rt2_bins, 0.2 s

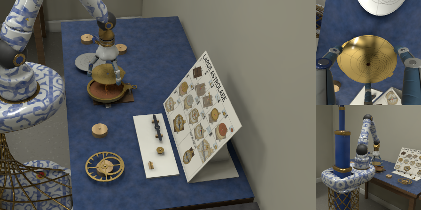R 409 131 92, 0 1 -100, 100 -1 0, 133, tips 0 -74 148, 64 37 148, -65 37 147. Base. Camera 265 -1357 1266, 18 72 -67, 98 -19 6

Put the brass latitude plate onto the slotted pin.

0 122 110 125 128 128 130 44 128 128 128 128 128 128 128 128 128 128 128 128
